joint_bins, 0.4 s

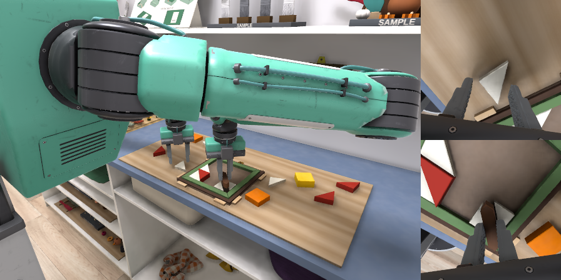R joints 77 48 -103 126 69 -77 37, 420 -181 62, 0 0 -100, 70 -72 0, 16. L joints 53 24 -77 113 -123 99 132, 438 30 44, 0 0 -100, 75 -66 0, 50. Torso joints 667. Base. Camera -138 -569 484, 72 57 -41, 61 -79 -2

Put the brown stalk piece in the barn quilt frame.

125 128 127 125 125 130 127 20 126 128 126 125 125 125 126 115 128 128 128 128
